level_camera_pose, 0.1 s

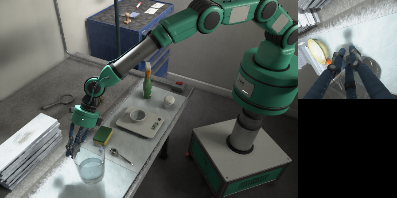R -290 818 614, -34 79 -50, -5 52 85, 16. Camera 944, 2 64 77, 100 -3 0
R428704403466579450495552585016

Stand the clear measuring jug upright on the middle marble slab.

R427710403467579449496553585000
